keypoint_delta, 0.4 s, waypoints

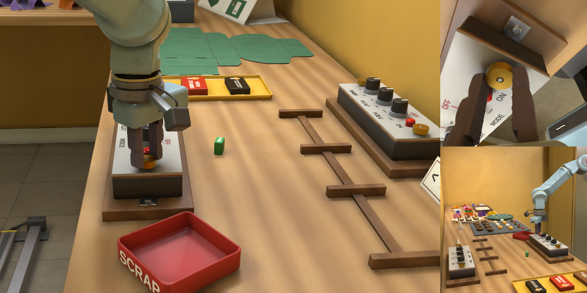R -100 318 646, 1 100 0, -63 0 -78, 24. Camera 398, 1 42 91, 100 -3 0

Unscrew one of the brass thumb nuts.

R498499497510500512491500488
